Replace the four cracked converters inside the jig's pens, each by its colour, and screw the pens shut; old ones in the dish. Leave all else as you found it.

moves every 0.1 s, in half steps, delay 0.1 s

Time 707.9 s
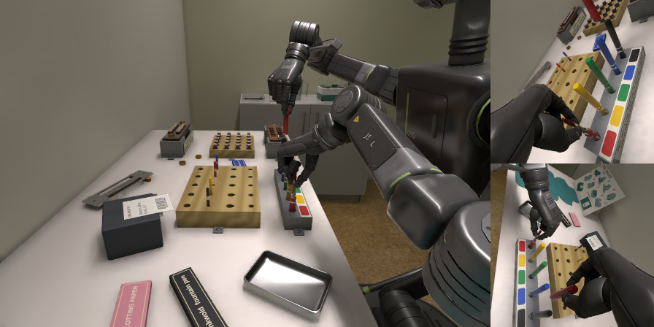C522 R529540443500600500441500419002t515535624i516559626m507545563r490543556l478542551e575509531 L529571395493600506574509433000t515461624i516444625m506456570r490460562l479460556e557546299

L502484499m500500497r500500497l500500498
L502484499
L502486499m500500497r500499498l500500498
hold
L502490499
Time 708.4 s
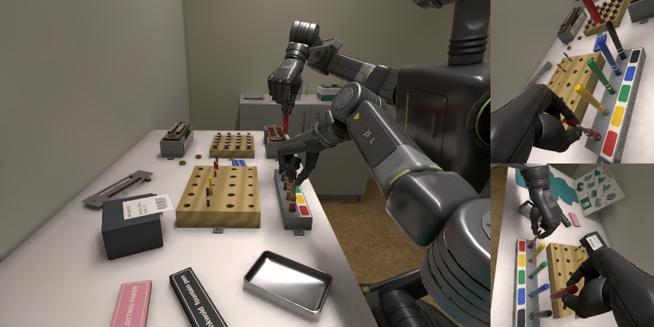C522 R529540443500600500441500419002t515535624i516559626m507545563r490543556l478542551e575509531 L528570395493600506574509433000t515461624i516444625m506456566r491460558l479460553e556545299

Lm500499498r499499499l500499499
Lt502486495i503514494m500499498
L502490499t502485495i503515494m500499498r499499499
Lr500499499l500499499
L502488499
L502482499
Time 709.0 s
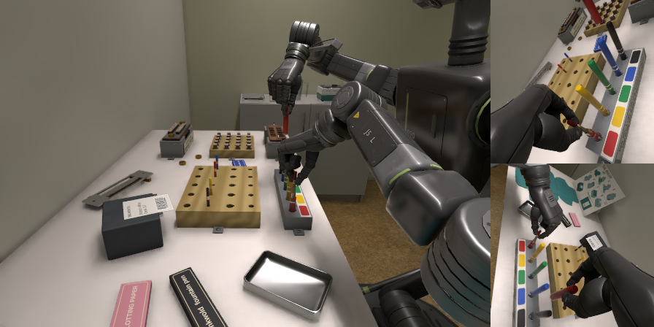C522 R529540443500600500441500419002t515535624i516559626m507545563r490543556l478542551e575509531 L528569394493600506574509433000t515461624i517445625m506455563r490458557l478459551e556545299

L502482499
hold
hold
L503492501t502482493i502517493r500499499
Lt502481492i502518492
L504488498t502480492i502519492
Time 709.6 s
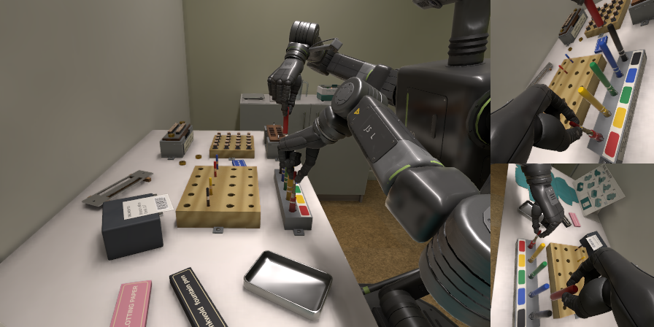C522 R529540443500600500441500419002t515535624i516559626m507545563r490543556l478542551e575509531 L528568395493600506574509433000t515461624i518445625m506455563r490458556l478458551e556544299

L504486498t503480492
hold
hold
hold
hold
